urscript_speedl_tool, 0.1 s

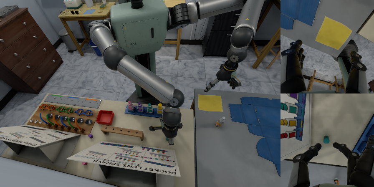R 65 739 264, 0 100 3, -10 -3 99, 31, tips 0 -25 145, 23 102 129, 0 24 146, -23 101 131. L 385 667 511, 0 100 1, -98 0 -18, 126, tips 0 76 145, 23 -74 147, 0 -74 147, -23 -74 147. Base. Camera 1557, -9 79 60, 99 12 0

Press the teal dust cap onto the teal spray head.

speedl(in_tool([0.000, 0.000, 0.000, 0.00, 0.00, 0.00]), a=5) # right
rq_move(193) # right
set_thumb([0.000, 0.000, 0.000]) # right
set_index([0.000, 0.000, 0.000]) # right
set_middle([0.000, 0.000, 0.000]) # right
set_ring([0.000, 0.000, 0.000]) # right
speedl(in_tool([0.000, 0.000, 0.000, 0.00, 0.00, 0.00]), a=5) # left
rq_move(0) # left
set_thumb([0.000, 0.000, 0.000]) # left
set_index([0.000, 0.000, 0.000]) # left
set_middle([0.000, 0.000, 0.000]) # left
set_ring([0.000, 0.000, 0.000]) # left
set_base([0.000, 0.000, 0.00])
